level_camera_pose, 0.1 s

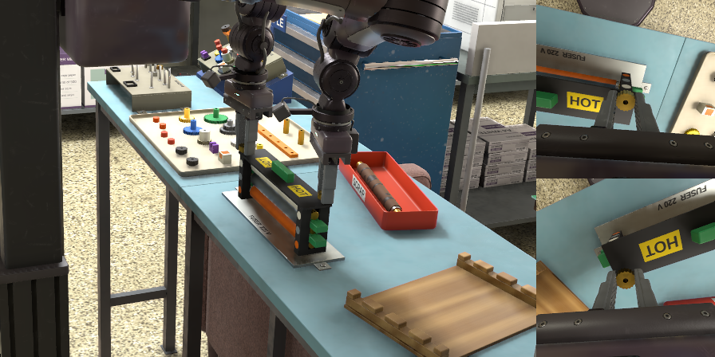R 135 590 1410, 0 100 0, -15 0 99, 23. L -8 591 1624, 0 100 0, -51 0 86, 23. Base. Camera 706, 2 37 93, 100 -6 0
R534648602500600500485500599023 L498648656500600500449500586023 B500500500

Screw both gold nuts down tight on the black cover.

R533647603500600500534500594000 L498648656500600500497500600000
